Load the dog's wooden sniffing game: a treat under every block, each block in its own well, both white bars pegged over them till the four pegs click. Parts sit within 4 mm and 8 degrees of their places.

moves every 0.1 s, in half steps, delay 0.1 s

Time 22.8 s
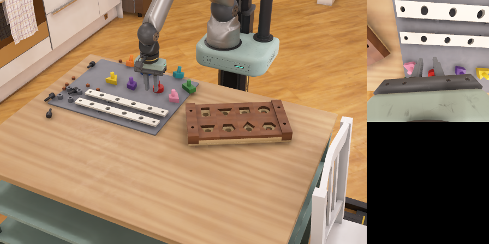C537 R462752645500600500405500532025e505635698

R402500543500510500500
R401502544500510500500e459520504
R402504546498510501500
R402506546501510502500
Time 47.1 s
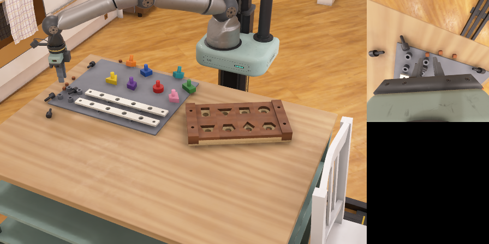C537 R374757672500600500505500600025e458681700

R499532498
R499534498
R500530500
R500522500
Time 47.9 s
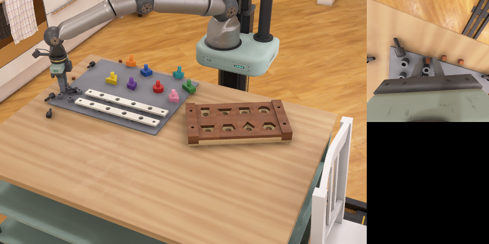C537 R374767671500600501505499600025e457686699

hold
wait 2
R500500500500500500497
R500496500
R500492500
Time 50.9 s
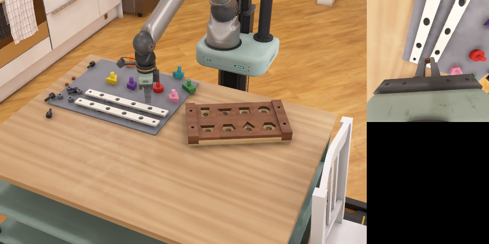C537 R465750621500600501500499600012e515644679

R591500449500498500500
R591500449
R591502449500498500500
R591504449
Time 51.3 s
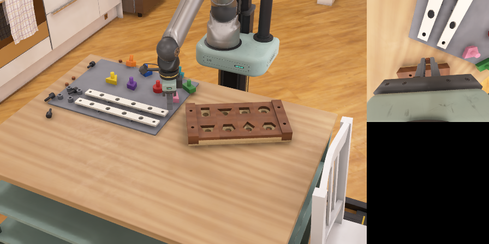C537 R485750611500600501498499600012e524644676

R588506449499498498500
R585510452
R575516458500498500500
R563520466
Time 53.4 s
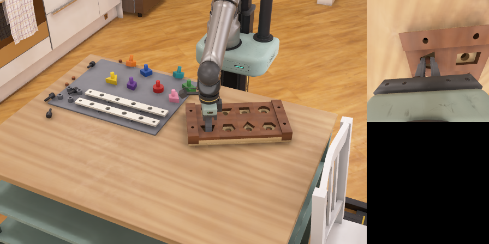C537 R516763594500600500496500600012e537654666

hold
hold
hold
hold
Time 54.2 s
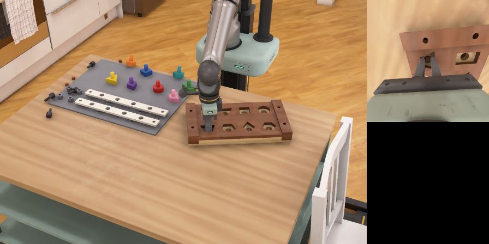C537 R516762594500600500496500600015e537653666

R492466509
R486460520498498501500
R476458540498496501500
R465460554498494501510
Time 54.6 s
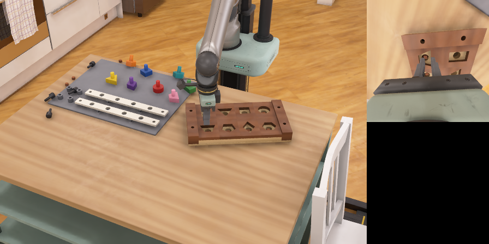C537 R514755598499600500494500600015e537649670

R453464568500492500500
R447470579500490500500
R445478586500490503500
R443484587500490503500
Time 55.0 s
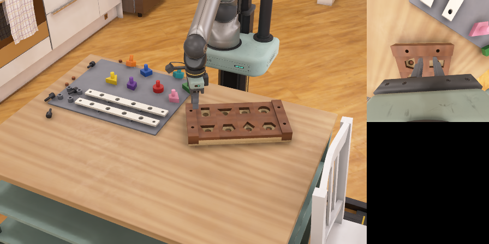C537 R503747613499600499488501599025e533639681

R442492588500490503500
R440496590500490503500
R442498588500490503500
R442500588500490503500
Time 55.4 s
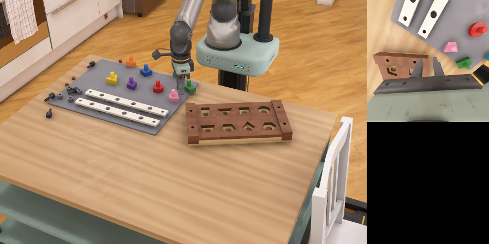C537 R490746633497600498480502598025e529631693

R440500590500490500500
R440500590500490500500
R442500588500490503500
R443500590500490503500
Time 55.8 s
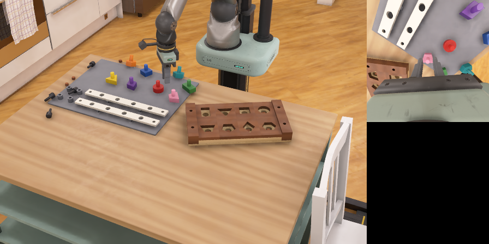C537 R477746652496600497473502596025e524627703

R440500590500490503500
R440500590500490503500
R442500588500490503500
R442500588500490503500
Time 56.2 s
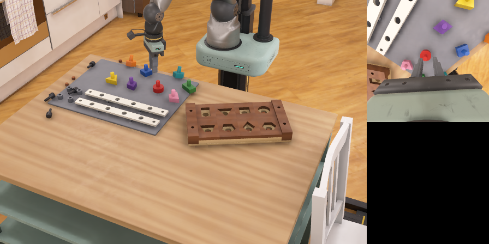C537 R464746672494600495465502594025e520624712

R442500588500490503500
R440500590500490503500
R440500590500490503500
R440500590500490503500
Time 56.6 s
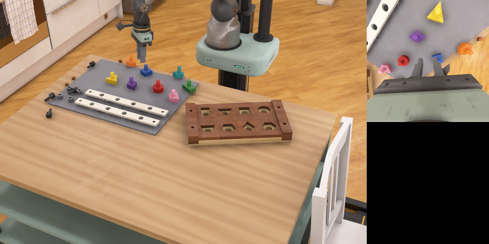C537 R450746691493600494458502591025e515624718

R442502588501490504500
R440508587501490504500
R442514585500490503500
R443518584501490502500
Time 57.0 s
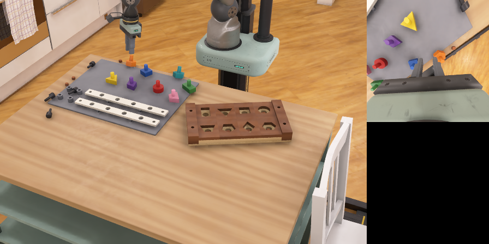C537 R437747711491599494451501587025e508625723

R451526578501492502500
R458532564500494503500
R469532546500496503500
R481528530501496502500
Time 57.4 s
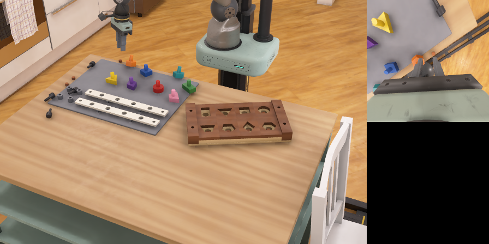C537 R427753726490599493446501584025e496629726

R489520515
R497514505
R500506500
hold
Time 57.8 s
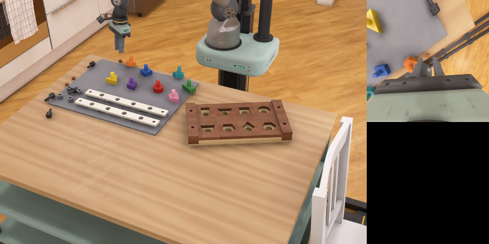C537 R425757729490599493445500583025e491631728

hold
R500502500500502500495
R499506498
R497514497498504501500
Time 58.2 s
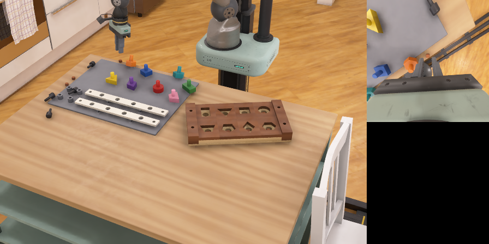C537 R425757729490599493446500584020e491632728

R496520498498506501500
R499528498
R499532498500502500500
R500532500
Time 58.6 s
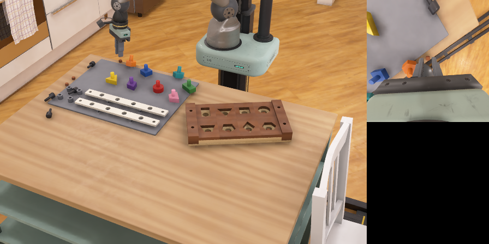C537 R424762729489599493448500585020e488633727

R500528500
R500520500
R500512500
hold
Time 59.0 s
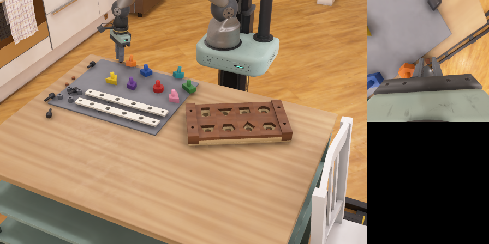C537 R424768729489599493448500586020e484636727

hold
R502500499500500500490
hold
R500500500
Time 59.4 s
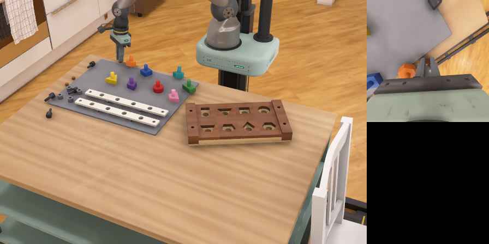C537 R424768729489599493448500586012e483637727

hold
R500500500500500500497
R500496500
R500490500
R500482500
R500474500
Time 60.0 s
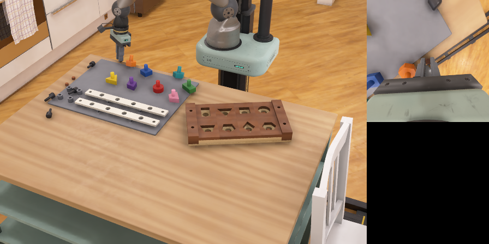C537 R424767729489599493448500586012e484636727

R502464499
R505458496
R512452487500496500500
R526450478502492499500
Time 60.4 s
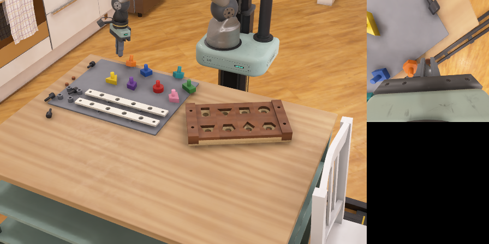C537 R425760728489599493448500586012e490633727

R542448463502490499500
R556448451500488500500
R566452442500484500500
R572460437502482499500
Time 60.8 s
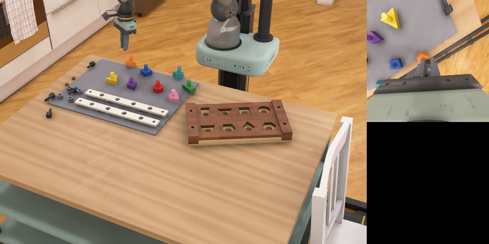C537 R434748721490599493442500582012e503626727

R577472433502482499500
R578484431500480497500
R580492430499480498500
R580498427500480500500
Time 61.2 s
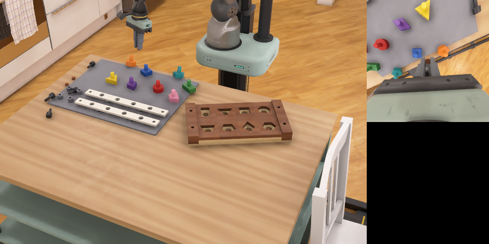C537 R450742706491599492431500572012e518621729

R583500428502480499500
R581500426500480497500
R581500429499480498500
R583500428500480500500
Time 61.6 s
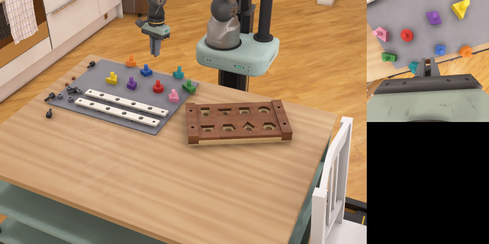C537 R468741691493599492421500561012e526619730

R581500426500480500500
R581500429499480498500
R581500429499480498500
R583500428499480498500
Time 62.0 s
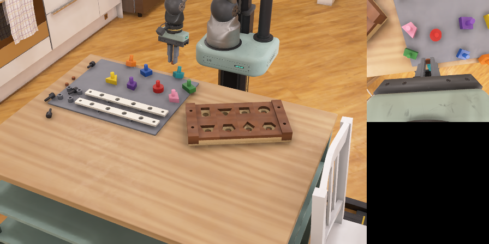C537 R486741675494599491413499548012e530619729

R583500428499480498500
R581500429500480500500
R581500426500478500500
R581500426499478498500
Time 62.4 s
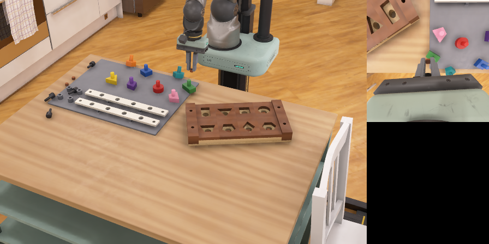C537 R505741659496599490406499534012e532619725

R581500429499480498500
R581502429499482498500
R581506429499480498500
R581512429497480500500
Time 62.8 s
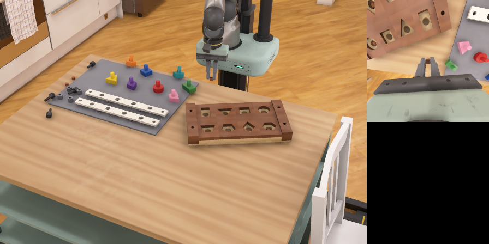C537 R523742643498599489402500520012e532621715

R578522431498480501500
R575530434500482500500
R566538439499484498500
R556542448497486500500
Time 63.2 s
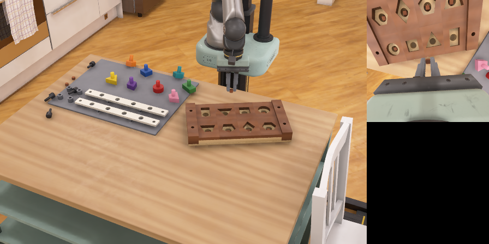C537 R540746628499599489400500505012e534626701

R539540466497490500500
R524534479498494501500
R512522489
R503514497
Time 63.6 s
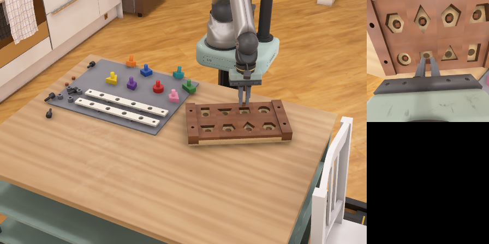C537 R550754620500599488400499497012e537632690

R498506501
hold
hold
hold
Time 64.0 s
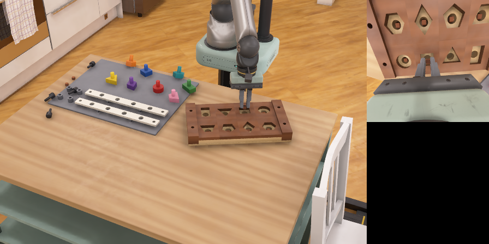C537 R550756620500599487400499497012e537633688

R500502500500498497500
R503504500
R501512502
R503518500
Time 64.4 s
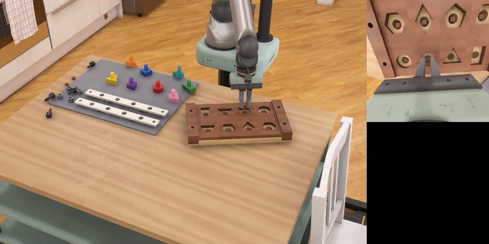C537 R551757620501599487400501496012e536633688

R500524500
R500524500
R500518500
R500512500
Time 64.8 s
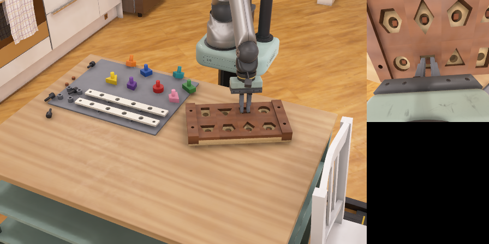C537 R551762620501599488400500496012e537635685

hold
R500500500500500500503
hold
R500500500
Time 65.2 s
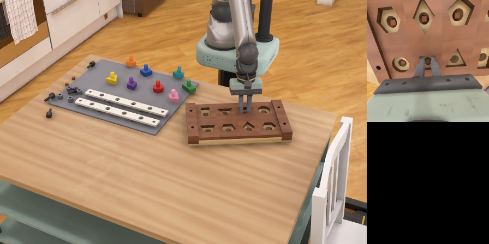C537 R551763620501599488400500496015e537636684

hold
hold
R500496500
R500492500
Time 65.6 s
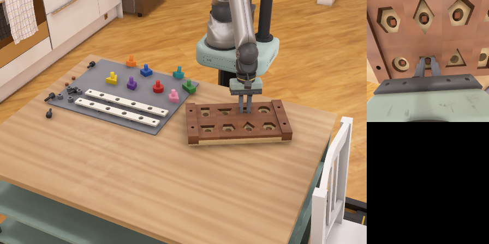C537 R551763620501599488400500496015e537636684

R500482500
R498474501
R488468505502504499500
R475464511502508499500
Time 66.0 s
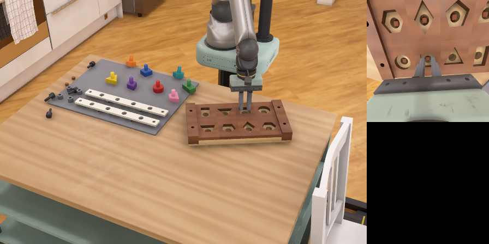C537 R550759620501599488400501496015e537634687

R455464521500512497500
R437466528500518497510
R418474537502524496500
R408480541503528495500
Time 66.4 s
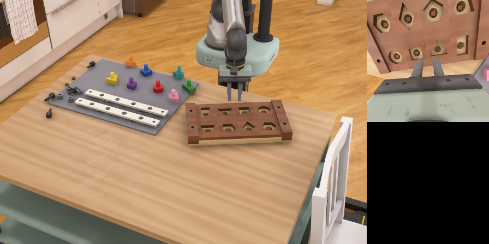C537 R539751625502599488400503508025e533630695

R402486543503530495500
R402490543503528495500
R401494544502528496500
R402500546503530497500
